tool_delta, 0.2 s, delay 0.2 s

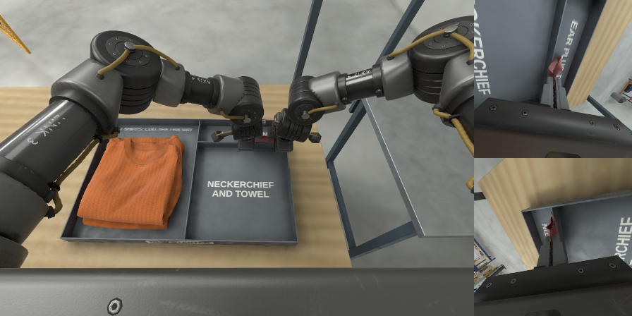R 134 622 469, -2 88 48, -1 48 -88, 3. L 31 622 471, 4 88 48, 1 -48 88, 3. Base. Head 0 58. Camera 745, 0 85 53, 100 0 0

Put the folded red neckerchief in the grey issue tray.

R500535502502500500498 L500464502498500500502 B500500500
